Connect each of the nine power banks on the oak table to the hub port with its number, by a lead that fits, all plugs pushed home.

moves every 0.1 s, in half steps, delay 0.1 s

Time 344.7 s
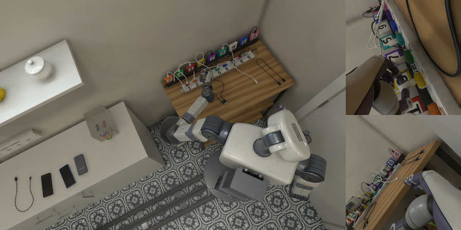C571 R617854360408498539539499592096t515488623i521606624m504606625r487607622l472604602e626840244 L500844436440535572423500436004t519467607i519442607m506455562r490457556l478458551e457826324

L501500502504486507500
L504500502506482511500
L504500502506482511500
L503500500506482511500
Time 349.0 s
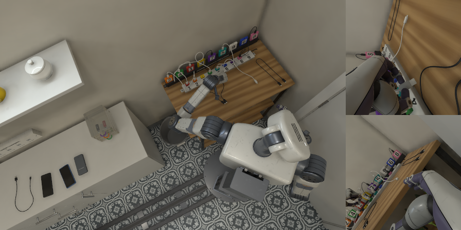C571 R617854360408498539539498592096t515488623i521606624m504606625r487607622l472604602e626840244 L528838417481590540405493470004t519467607i518442608m506455562r490457556l478458551e461823341

L565518485446508482500t501487492i502509495
L567518484445502483500t501491494i501506497
L564520484446498485500t500493496i500503499e571516540
L561524486446494485500
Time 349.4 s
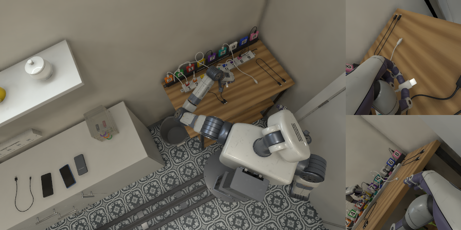C571 R617854360408498539539499592096t515488623i521606624m504606625r487607622l472604602e626840244 L540842413493599510402495478004t519467607i519442608m506455562r490457556l478458551e471824352

L552530488450490484500
L533544493456490484500
L516554497463490486500
L504558502473492489500
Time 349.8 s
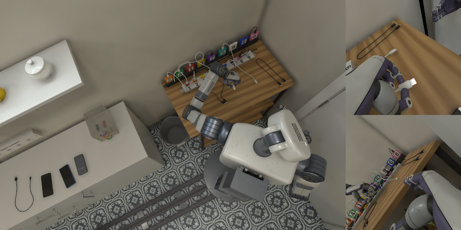C571 R617854360408498539539499592096t515488623i521606624m504606625r487607622l472604602e626839244 L553848409506596472403498475004t519466606i518441608m506455562r490457556l478458551e482828356

L500554503482494491500
L500544500491498495500
L500532500
L500518500
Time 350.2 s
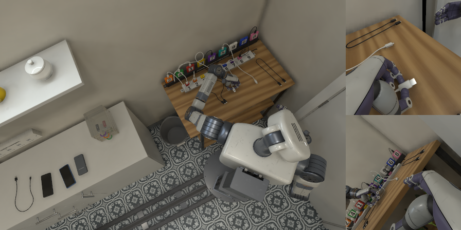C571 R617854360408498539539499592096t515488623i521606624m504606625r487607622l472604602e626839244 L553859409513590458404500471004t518466606i518441608m506455562r490457556l478458551e485830355

Li501506498
Lt500493497i501507497
Lt500492496i501509496
Lt500491496i502510495
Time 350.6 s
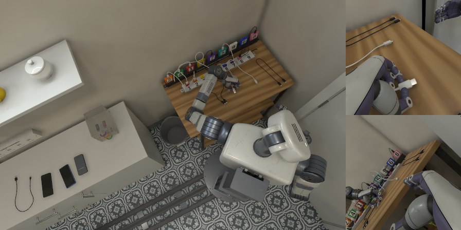C571 R617854360408498539539498592096t515488623i521606624m504606625r487607622l472604602e626839244 L554860409513590458404500471004t519466606i518440609m506455562r490457556l478458551e486830354

Lt500495498i501505498
Lt500500501i500500501
Lt500502500i500498500
Lt500505500i499496500
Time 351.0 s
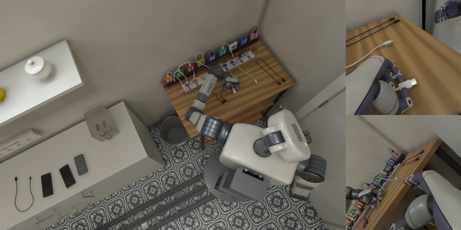C571 R617854360408498539539498592096t515488623i521606624m504606625r487607622l472604602e626839244 L554860409513590458404500471004t519466606i518440609m506455562r490457556l478458551e486830354

Lt499507502i499493499m500501503r500501502l500501501
Lt498508502i499493499m500501506r500502504l501503503
Lt498502501i499493500r500501503l500502505
Lm500500506r500501506
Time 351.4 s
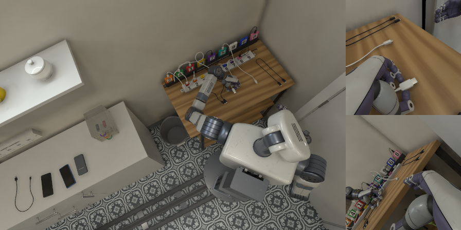C571 R617854360408498539539498592096t515488623i521606624m504606625r487607622l472604602e626840244 L553861409513590458404500471011t519471607i518436608m506456564r490458557l478459551e486830354

Li500499500m500500507r500501507l500500506
Lt499496498i501505498m500500505r500501504l501500503
L498492504t500493497i502509497m500500499r500500499l501499500
L498476507t500490496i502511496
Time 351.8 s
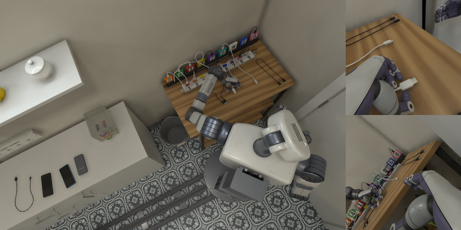C571 R617854360408498539539498592096t515488623i521606624m504606625r487607622l472604602e626839244 L553861409513590458404500471013t518472606i517432607m506456573r490460565l479461558e486830354

L495468519t499503501i499498502m500500502r500500502l500500502
L491476530t499506502m500501503r500500502
L490488532i498494503
Li500498501m500500501r500500501
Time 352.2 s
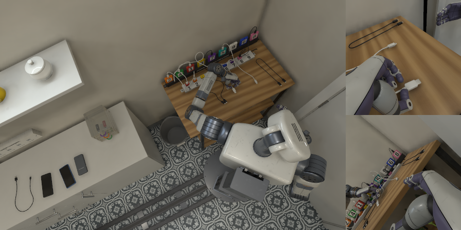C571 R617854360408498539539498592096t515488623i521606624m504606625r487607622l472604602e626839244 L552856412513590458404500471009t517470605i518436607m506456573r490460565l479461559e486828357

hold
hold
hold
L500500500
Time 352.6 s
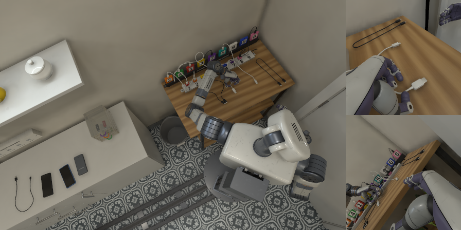C571 R617854360408498539539499592096t515488623i521606624m504606625r487607622l472604602e626839244 L552856414513590458404500471013t517473606i518434608m506457574r490460566l479461560e486827359

L502502496500494500500
L505506483500482500500
L508512472500472500500
L509514467500468500500
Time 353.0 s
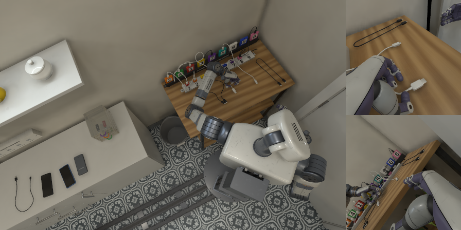C571 R617854360408498539539499592096t515488623i521606624m504606625r487607622l472604602e626839244 L552856413515590459406500466013t517473606i518434608m506457574r490460566l479461560e485829357

L507520474500472500500
L505526483500482500500
L502526493
L502516499
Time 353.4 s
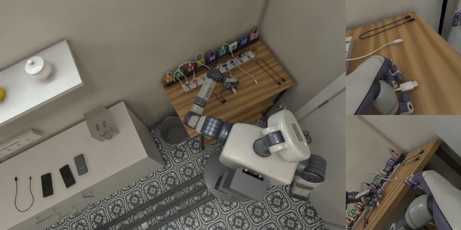C571 R617854360408498539539498592096t515488623i521606624m504606625r487607622l472604602e626839244 L554860408522590462413500450013t517473606i518434608m506457574r490460566l479461560e483833347

hold
Lt500499501i499500500
hold
Lt500495501i500505500
hold
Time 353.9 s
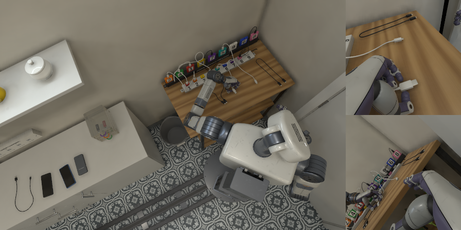C571 R617854360408498539539498592096t515488623i521606624m504606625r487607622l472604602e626839244 L554861408522590463414500449012t518472606i517434607m506457574r490460566l479461560e483833346

hold
Li500505500
hold
Lt499497500i501505500
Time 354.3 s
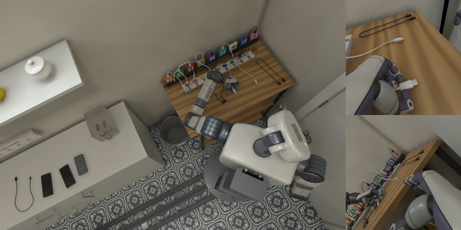C571 R617854360408498539539498592096t515488623i521606624m504606625r487607622l472604602e626839244 L554861408522590463414500449006t519469606i518440608m506457574r490460566l479461560e483833346

Lt499500499i500501499l500500499
Lt500496498i501504498m500500498r500500498l500500498
Lt500494497i501506497m500500497r500500497l501500497
Lt499492497i501507497m500500497
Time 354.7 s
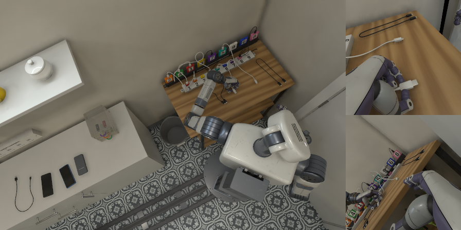C571 R617854360408498539539498592096t515488623i521606624m504606625r487607622l472604602e626840244 L554861408522590463414500449005t519468606i519441607m506456573r490460565l478461559e483833346

Lm500500497r500500497l501499497
Lm500500497r500500497
L499504498t500493497m500500497l500500498
L497482500501500502500m500500497r500500497l500500498
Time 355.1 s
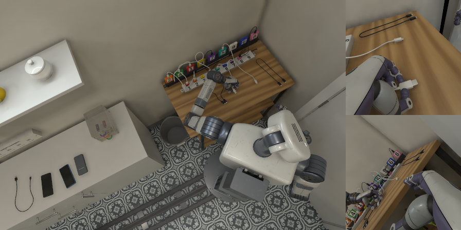C571 R617854360408498539539498592096t515488623i521606624m504606625r487607622l472604602e626839244 L554861408522590463414500449004t519467606i518441607m507456569r490460561l479460555e483833346

L493454501507500505500e494496508
L479426509521498514500t500495498i501507497m500500497r500499497l500499498
L463416512537498524500t500496498m500500497l500499498
L444428517549498532500t500495498m500500497l500499498
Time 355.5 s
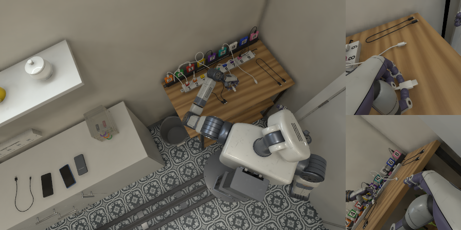C571 R617854360408498539539499592096t515488623i521606624m504606625r487607622l472604602e626840244 L551851409517594471414500448004t518467606i518441608m507456566r491459558l479460553e481832347

L433450519552496535500t500494497i502508496m500499498r499499498l500499498
L425468522555496535500
L422474525555496535500m500499499
L421478523555498535500i501508496r500498499e446480462
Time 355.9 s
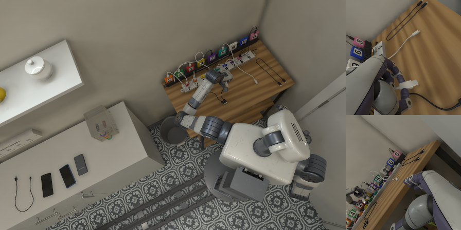C571 R617854360408498539539499592096t515488623i521606624m504606625r487607622l472604602e626840244 L539842414497600503416499446004t518467606i519441608m507456563r490458556l478458551e469827346

L421478523556496537500
L419480525556496537500t500497499i500505498
L421480526556496537500t500496498i501506497
L421484526556496537500t500497499i501505498
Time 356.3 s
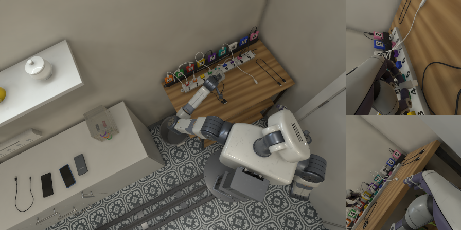C571 R617854360408498539539499592096t515488623i521606624m504606625r487607622l472604602e626840244 L520837421471586542417500444004t518467606i518441608m507455563r490457556l478458551e459823338

L423490529558496536500t500496498i501506497
L431508538553496534500i501507497
L438526548549496532500t501494497i501507496
L455538549539498525500t500493497i501509496
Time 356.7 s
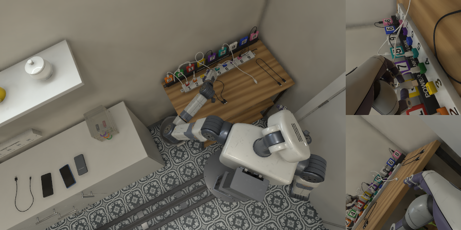C571 R617854360408498539539498592096t515488623i521606624m504606625r487607622l472604602e626840244 L505835429453556568419502442004t518467606i518441608m507455563r490457556l478458551e453822325

L470540542529498520500
L487526526516498510500
Li502508496
Lt500496498i501506497
